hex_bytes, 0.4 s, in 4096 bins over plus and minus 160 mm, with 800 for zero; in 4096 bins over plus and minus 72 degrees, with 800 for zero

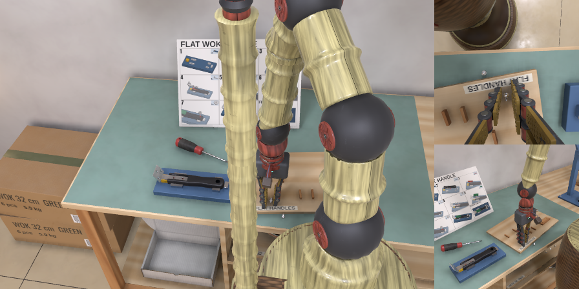R 91 1046 836, 0 100 0, -98 0 19, 18. Camera 1080, -4 70 72, 100 6 0

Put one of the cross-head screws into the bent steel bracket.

7F98017E78007F080EF07
